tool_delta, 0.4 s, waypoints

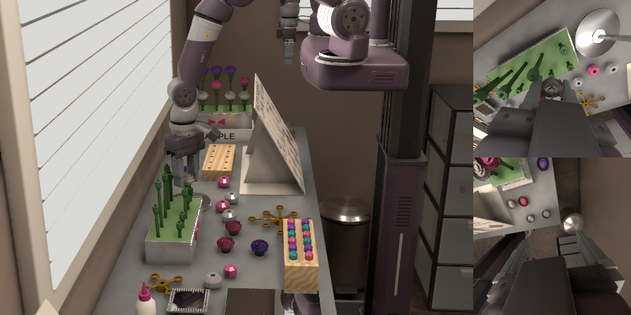R 191 468 2272, 0 100 0, 6 0 100, 94. L -127 598 1434, 1 100 0, 65 -1 76, 40. Base. Camera 741, 0 35 94, 100 0 0

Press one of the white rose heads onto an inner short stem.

R500500500 L496499517500500500490
